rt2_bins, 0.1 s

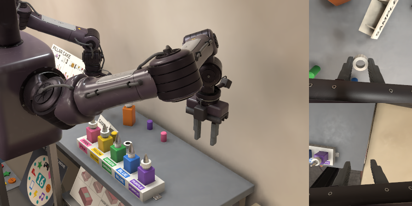R 466 -322 247, 0 0 -100, 23 -97 0, 42. L 511 356 70, 0 0 -100, -98 -17 0, 31. Base. Camera -328 -1072 920, 56 69 -46, 78 -63 0

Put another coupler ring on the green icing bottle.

0 128 128 128 128 128 128 157 128 127 131 128 128 133 198 128 128 128
